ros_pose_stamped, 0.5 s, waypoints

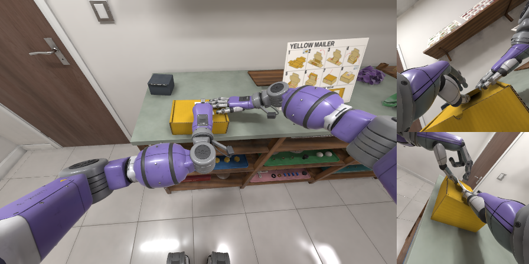R 605 -129 889, 11 33 -94, 26 90 34, 30, tips 55 104 75, 27 144 96, 7 154 101, -16 145 97. L 558 -27 968, 82 -1 -57, -57 -4 -82, 17, tips 16 -29 124, 24 -62 125, 6 -61 124, -10 -41 63. Base. Head 0 50. Camera 160 0 1316, 64 0 -77, 0 -100 0
right_pose: {position: {x: 0.6047, y: -0.1285, z: 0.8888}, orientation: {x: 0.139, y: 0.975, z: 0.173, w: 0.030}}
right_gripper: {position: 0.0300}
right_thumb: {thumb_x: 0.0554, thumb_y: 0.1039, thumb_z: 0.0746}
right_index: {index_x: 0.0269, index_y: 0.1440, index_z: 0.0964}
right_middle: {middle_x: 0.0069, middle_y: 0.1537, middle_z: 0.1013}
right_ring: {ring_x: -0.0156, ring_y: 0.1445, ring_z: 0.0974}
left_pose: {position: {x: 0.5575, y: -0.0271, z: 0.9681}, orientation: {x: -0.636, y: 0.617, z: -0.337, w: 0.317}}
left_gripper: {position: 0.0171}
left_thumb: {thumb_x: 0.0157, thumb_y: -0.0294, thumb_z: 0.1243}
left_index: {index_x: 0.0238, index_y: -0.0618, index_z: 0.1251}
left_middle: {middle_x: 0.0063, middle_y: -0.0611, middle_z: 0.1243}
left_ring: {ring_x: -0.0101, ring_y: -0.0408, ring_z: 0.0630}
base: {forward: 0.0000, left: 0.0000, turn_left: 0.000}
head: {pan: 0.000, tilt: 0.874}

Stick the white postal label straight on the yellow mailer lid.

right_pose: {position: {x: 0.6041, y: -0.1314, z: 0.8811}, orientation: {x: 0.144, y: 0.977, z: 0.153, w: 0.025}}
right_gripper: {position: 0.0150}
right_thumb: {thumb_x: 0.0553, thumb_y: 0.1039, thumb_z: 0.0747}
right_index: {index_x: 0.0258, index_y: 0.1389, index_z: 0.1020}
right_middle: {middle_x: 0.0022, middle_y: 0.1468, middle_z: 0.1091}
right_ring: {ring_x: -0.0187, ring_y: 0.1405, ring_z: 0.1017}
left_pose: {position: {x: 0.5315, y: -0.0271, z: 0.9701}, orientation: {x: -0.636, y: 0.618, z: -0.336, w: 0.317}}
left_gripper: {position: 0.0265}
left_thumb: {thumb_x: 0.0151, thumb_y: -0.0260, thumb_z: 0.1247}
left_index: {index_x: 0.0239, index_y: -0.0676, index_z: 0.1252}
left_middle: {middle_x: 0.0063, middle_y: -0.0672, middle_z: 0.1249}
left_ring: {ring_x: -0.0101, ring_y: -0.0404, ring_z: 0.0653}
base: {forward: 0.0006, left: -0.0002, turn_left: 0.000}
